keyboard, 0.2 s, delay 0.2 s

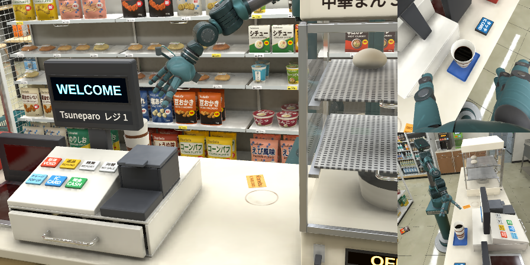R -156 466 1602, -63 76 -13, -21 0 98, 126, tips 0 -77 145, 35 99 132, 12 74 147, -12 74 147, -35 99 132. Camera 701, -3 35 94, 100 8 0

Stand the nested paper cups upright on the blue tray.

-
